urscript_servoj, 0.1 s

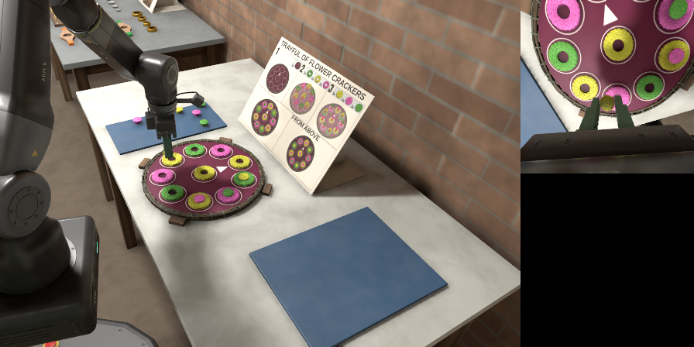R joints -54 37 102 0 40 55, 356 301 88, 0 1 -100, -1 -100 -1, 24. Torso joints 465. Base. Camera 331 -606 739, 23 74 -63, 96 -26 4
servoj([-0.9459, 0.6512, 1.7865, 0.0057, 0.6979, 0.9540])
rq_move(198)
set_torso([0.465])
set_base([0.000, 0.000, 0.0000])

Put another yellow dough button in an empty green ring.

servoj([-0.8669, 0.6225, 1.9004, 0.0006, 0.6166, 0.8798])
rq_move(201)
